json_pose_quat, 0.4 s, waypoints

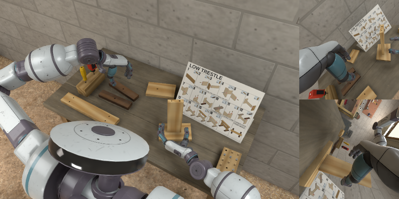R 579 5 125, 89 46 -6, -45 89 10, 98, tips 22 -1 153, 30 117 155, 6 117 155. L 589 307 330, 0 0 -100, -94 34 0, 60, tips 21 -18 153, 30 -98 155, 6 -99 155. Base. Camera -73 -300 1222, 53 36 -77, 51 -86 -4
{"right": {"position": [0.579, 0.005, 0.125], "rotation": [0.657, -0.137, 0.715, 0.195], "gripper": 0.098, "thumb": [0.022, -0.001, 0.153], "index": [0.030, 0.117, 0.155], "middle": [0.006, 0.117, 0.155]}, "left": {"position": [0.589, 0.307, 0.330], "rotation": [0.001, -0.572, 0.820, 0.000], "gripper": 0.060, "thumb": [0.021, -0.018, 0.153], "index": [0.030, -0.098, 0.155], "middle": [0.006, -0.099, 0.155]}, "base": [0.000, 0.000, 0.000]}

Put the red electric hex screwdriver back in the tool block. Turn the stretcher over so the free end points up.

{"right": {"position": [0.568, 0.003, 0.128], "rotation": [0.557, 0.009, 0.768, 0.315], "thumb": [0.022, -0.002, 0.153]}, "left": {"position": [0.590, 0.307, 0.330], "rotation": [0.001, -0.572, 0.820, 0.001], "thumb": [0.022, -0.018, 0.153]}}
